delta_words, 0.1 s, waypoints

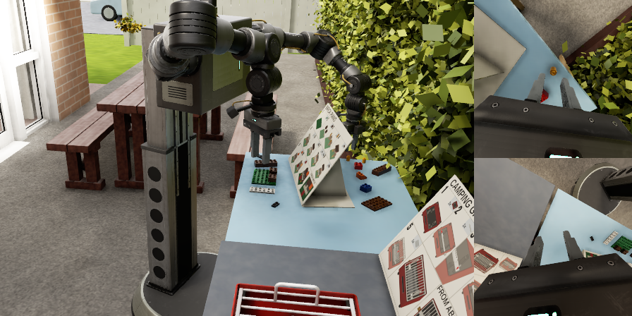R 77 486 1133, 0 100 0, -54 0 84, 41. L 518 741 1843, 0 100 0, 86 0 50, 32. Base. Camera 804, 1 40 92, 100 -3 0

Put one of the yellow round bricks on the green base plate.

R right 0 tipaway 0 L down 8 cw 3 open 6 B500500500
